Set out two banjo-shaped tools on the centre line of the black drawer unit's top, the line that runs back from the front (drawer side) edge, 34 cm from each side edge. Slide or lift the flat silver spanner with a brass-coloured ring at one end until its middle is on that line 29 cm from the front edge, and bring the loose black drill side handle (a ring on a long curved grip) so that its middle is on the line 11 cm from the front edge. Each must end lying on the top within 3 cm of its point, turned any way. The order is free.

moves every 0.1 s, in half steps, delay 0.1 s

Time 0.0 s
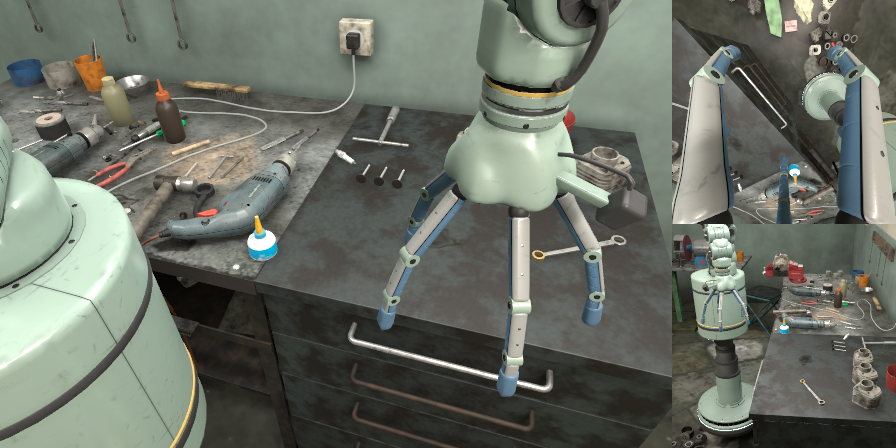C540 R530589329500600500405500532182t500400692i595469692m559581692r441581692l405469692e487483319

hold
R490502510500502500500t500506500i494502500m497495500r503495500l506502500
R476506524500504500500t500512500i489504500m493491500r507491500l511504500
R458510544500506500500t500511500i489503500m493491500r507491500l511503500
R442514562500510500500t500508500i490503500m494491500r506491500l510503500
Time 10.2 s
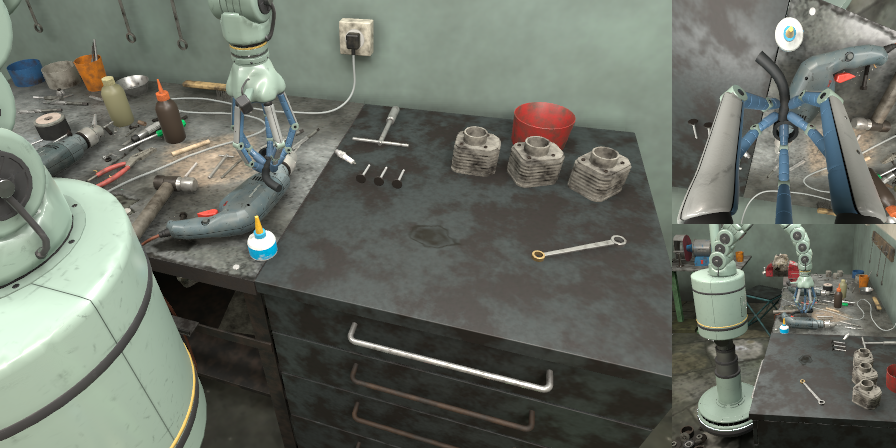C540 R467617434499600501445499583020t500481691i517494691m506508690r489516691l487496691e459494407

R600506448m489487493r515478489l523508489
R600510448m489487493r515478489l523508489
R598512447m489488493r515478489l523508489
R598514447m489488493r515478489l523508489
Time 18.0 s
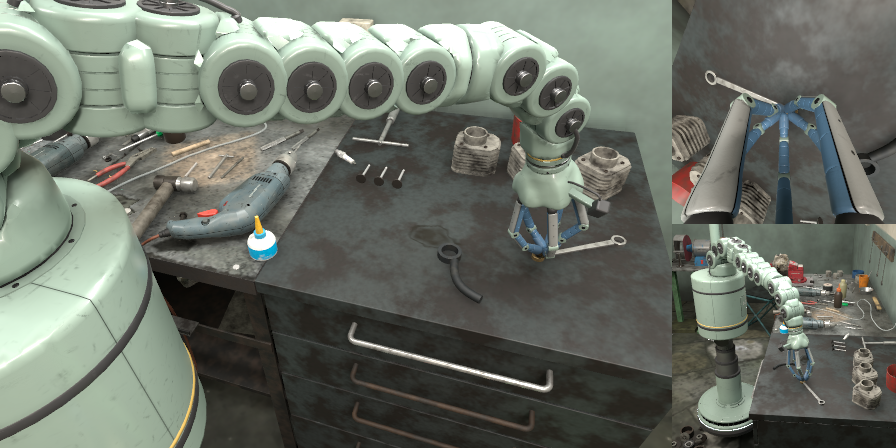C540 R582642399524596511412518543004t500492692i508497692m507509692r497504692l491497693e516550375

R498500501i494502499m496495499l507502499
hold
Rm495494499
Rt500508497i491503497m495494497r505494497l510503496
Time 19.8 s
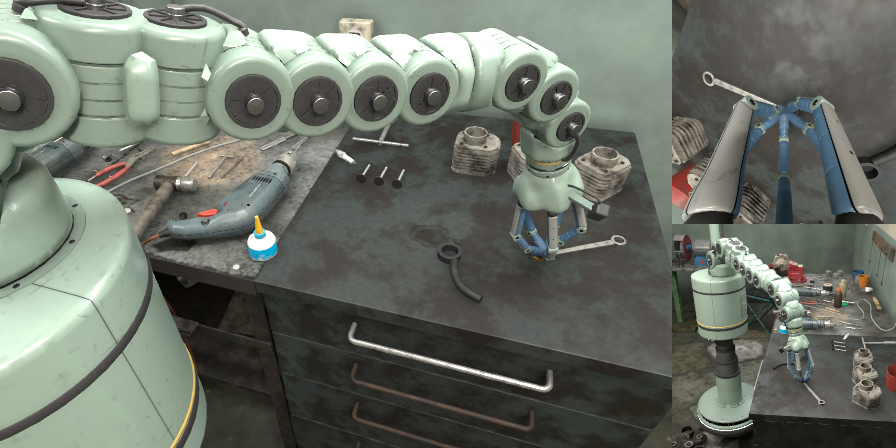C540 R583643399524596511412518543001t500494693i507498692m505507692r498503692l492497693e517552373

Rr506492496
hold
R498500504t500507497i493502497
R488500514l508503496
R477502526
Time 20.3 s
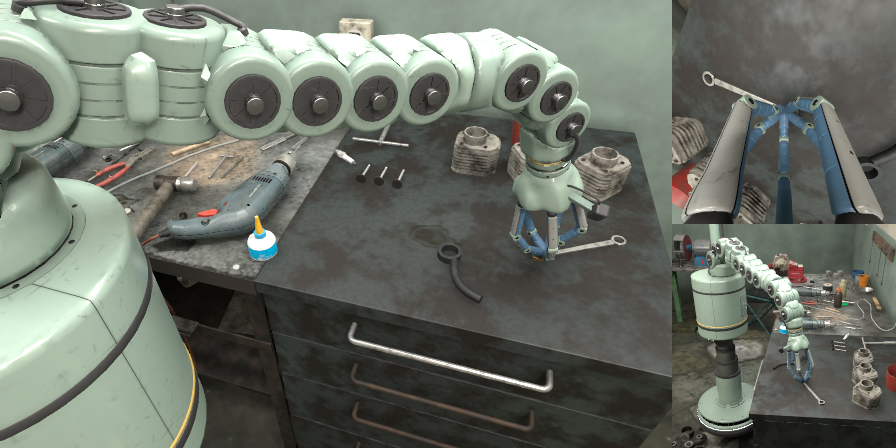C540 R582643399524596511412518543001t500493692i507498692m505507692r498503692l492497693e516551374

R467500539i494502498
R461502547t500506497m496494497
R459500554
R454500555r506492497
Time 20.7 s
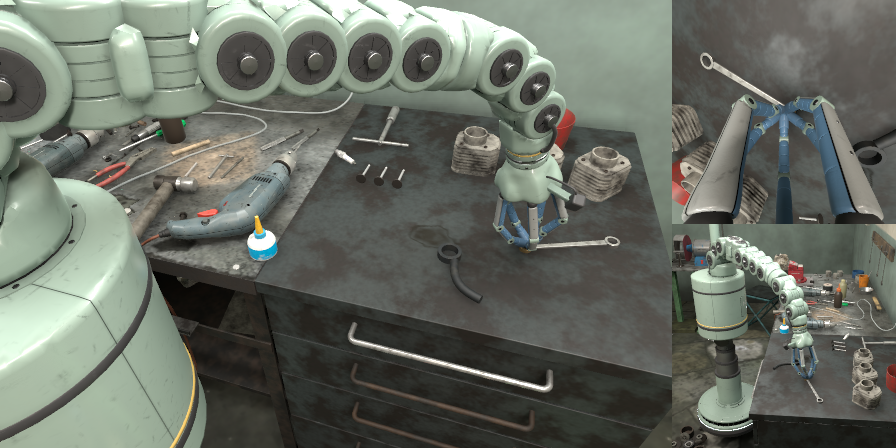C540 R575643408525596511412518543000t500493692i508498692m505507692r498503692l491497692e513543382

R454502555l508502496
R454502555
R455502556i494502497m496495497r505493496
R454502555l507502497
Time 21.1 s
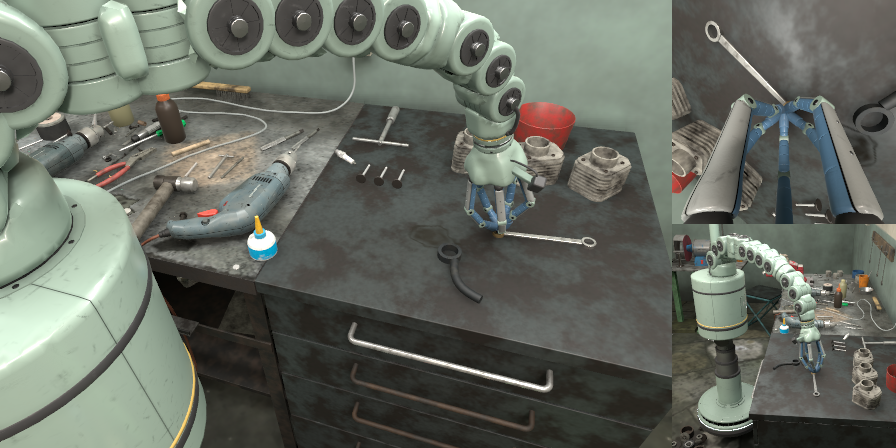C540 R567643418525596511412518543000t500493692i508497692m505507692r498502692l491497692e508539388

R454502558
R454500558
R454502555t500507497i494502498m497495498
R456502553
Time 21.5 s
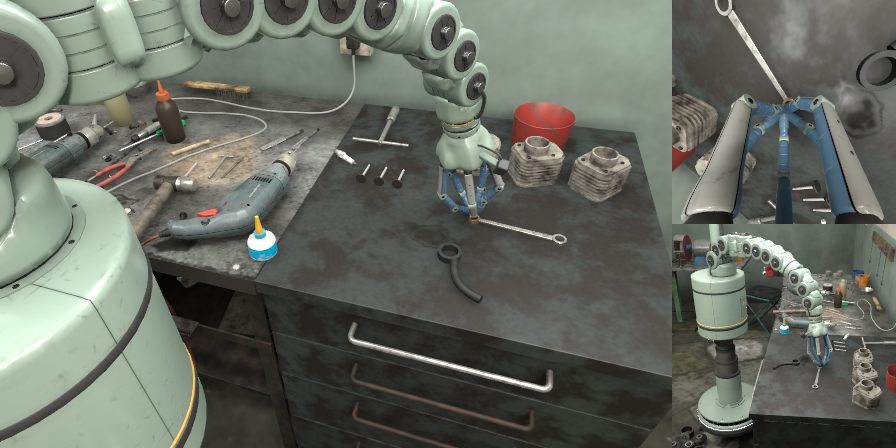C540 R556643431525596511412518543000t500493692i508497692m505507691r498502692l491497692e501537399

R458502549
R461502547
R470500537
R480500526m497496498
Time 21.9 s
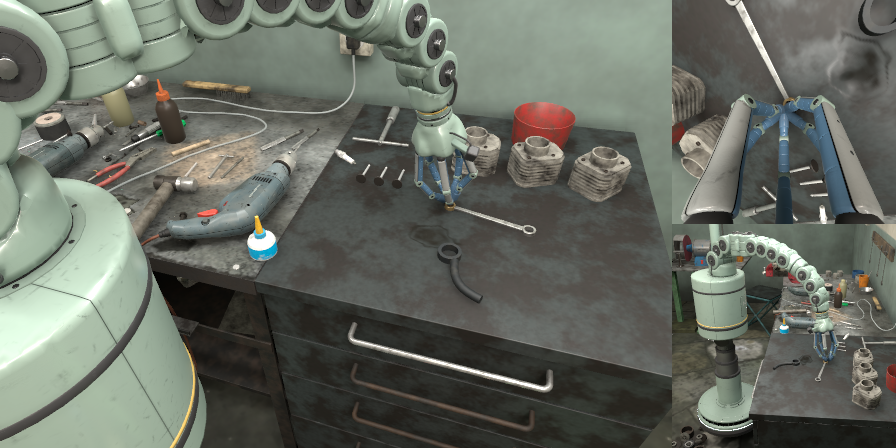C540 R547643441525596511412518543000t500493692i508497692m505507691r498502692l491497692e495537406

R490500513r504494497
Ri494502498
Rl506502497
hold
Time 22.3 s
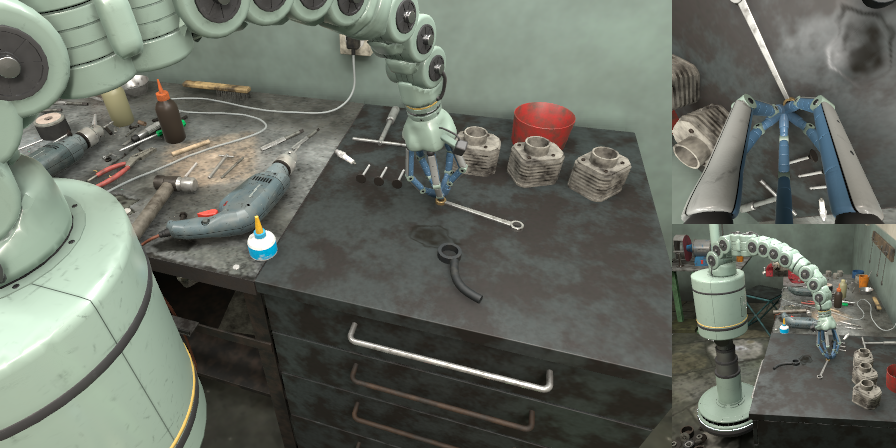C540 R545643444524596511412518543000t500493692i508497692m505508691r498503692l491497692e494537407

R500496500t500505497i496501498m498497498r503496497l505502497
R500482500t500490500i511497501m506509501r494508500l491497500
R500464500t500472500i532490502m518525501r482525501l470490501
R497440497t500466500i541487501m523531501r474535501l462488501
R494424492t500469499m517524499r480527499l470490499
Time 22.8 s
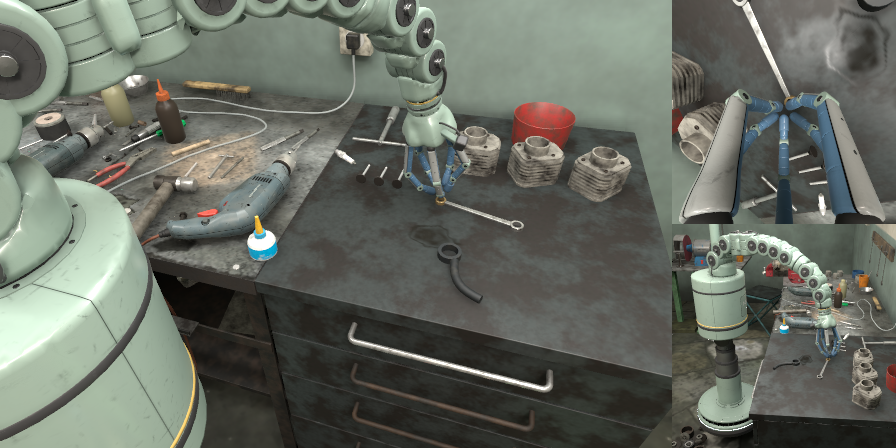C540 R545638444525596511412518543042t500472692i529490694m518524692r486519693l471491693e493530406

R485416484i513496498m508511499l487496499
R477416480t500493500i502499498
R475420479i499500499m500499500l501500500
R477434480t500501500i499500500
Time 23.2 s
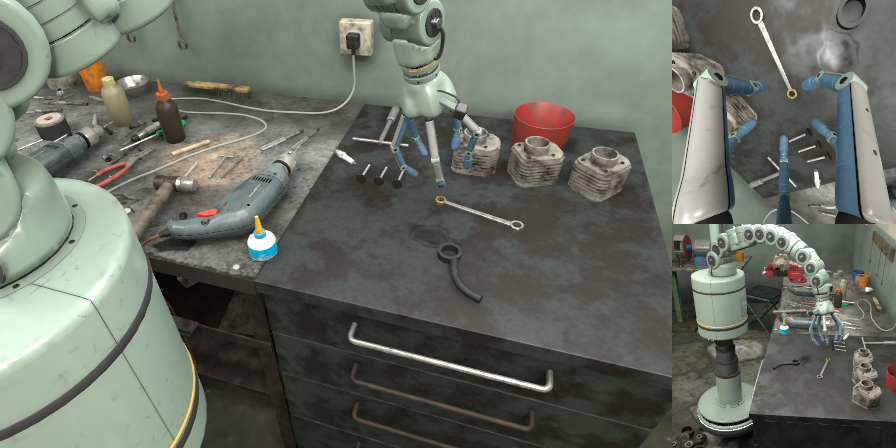C540 R541621440525596511412518543087t500450691i549484692m530541692r472539691l451484692e489512403

R482450484t500501500i499500500
R488466492i499500500l501500500
R495484497i498500500l501500500
Rl502500500
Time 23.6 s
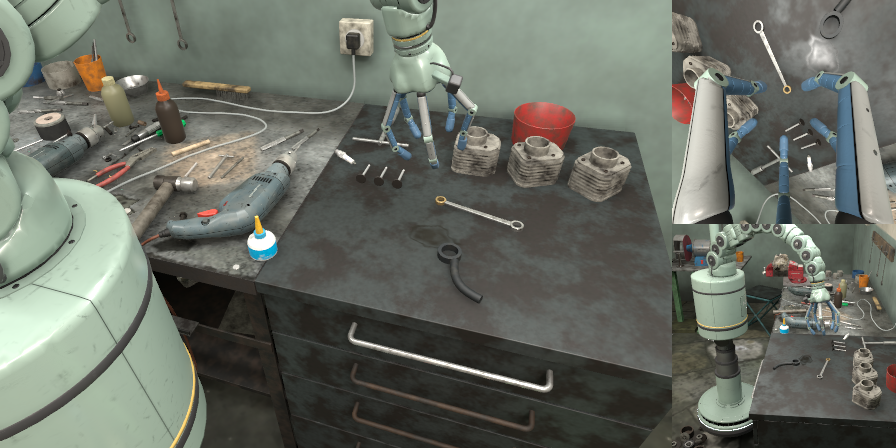C540 R538611437525596511412518543086t500450691i548484692m529540692r471539691l452484692e486504401

hold
hold
Rt500501501m499499500
Rl501500500
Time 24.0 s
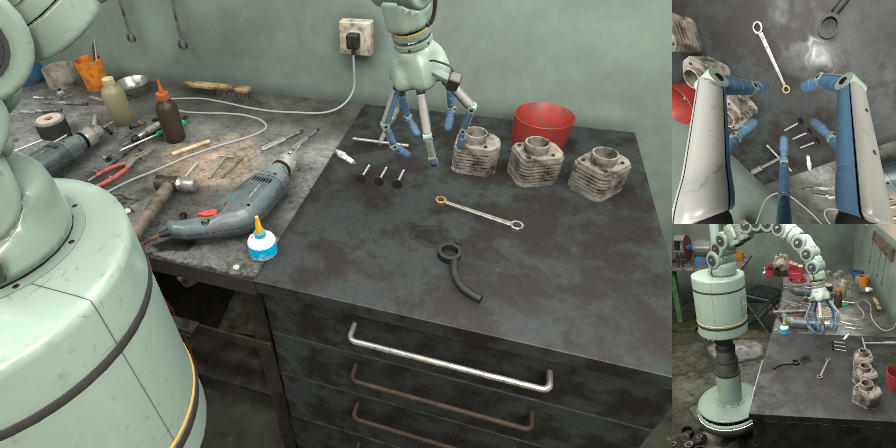C540 R537611437524596511412518543086t500451691i547485692m529540692r471539691l453485692e486504401

Ri499500499
hold
hold
hold
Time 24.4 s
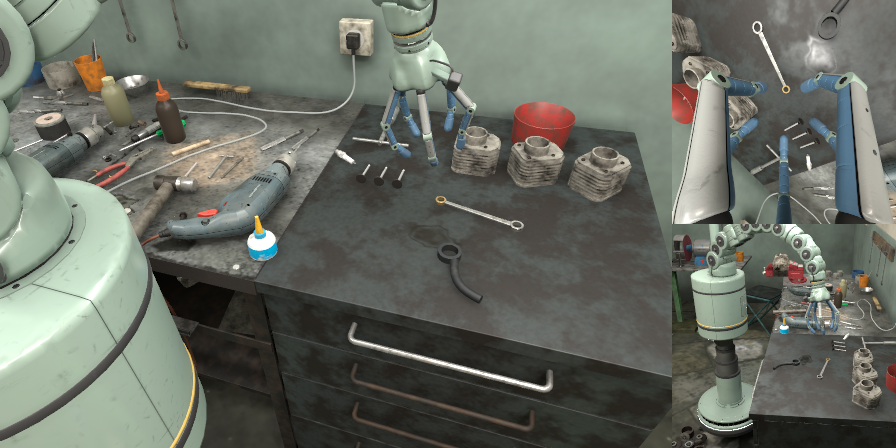C540 R537611437524596511412518543085t500451692i546485691m529539692r471539691l454485692e486504401

hold
hold
hold
hold
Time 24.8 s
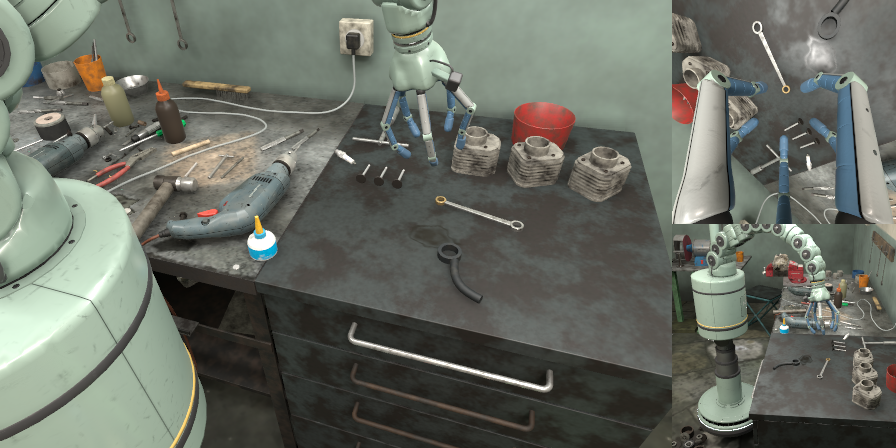C540 R537611437524596511412518543085t500451692i546485691m529539692r471539691l454485692e486504401

done
